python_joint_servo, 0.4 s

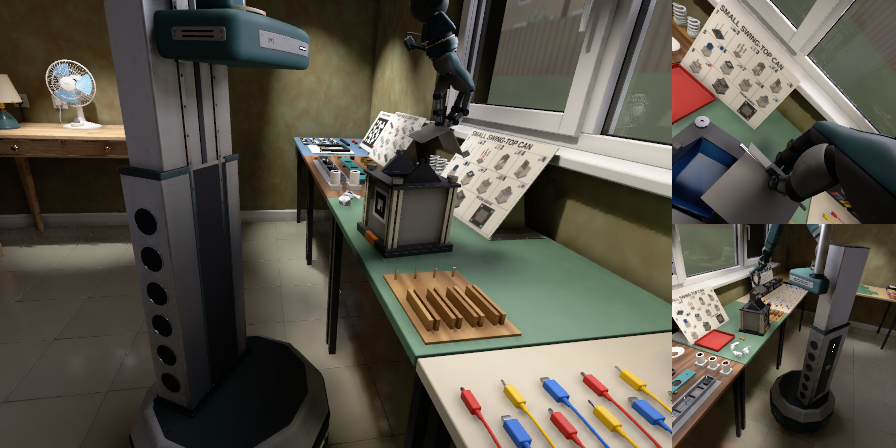R joints -24 33 126 -5 -5, 467 196 1033, -15 -12 -98, 87 46 -19, 3, tips 15 36 124, 24 54 125, 6 54 125. Torso joints 829. Base. Camera 524 -667 1095, -31 88 -36, 94 35 5
arm.servo_j([-0.422, 0.577, 2.197, -0.091, -0.083])
arm.gripper.move(0.003)
arm.move_thumb(0.015, 0.036, 0.124)
arm.move_index(0.024, 0.054, 0.125)
arm.move_middle(0.006, 0.054, 0.125)
torso.move(0.829)
base.move(0.000, 0.000, 0.000)

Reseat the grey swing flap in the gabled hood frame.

arm.servo_j([-0.555, 0.530, 2.420, -0.469, -0.084])
arm.gripper.move(0.000)
arm.move_thumb(0.017, 0.053, 0.119)
arm.move_index(0.022, 0.046, 0.122)
arm.move_middle(0.006, 0.046, 0.121)
base.move(0.000, 0.000, 0.001)
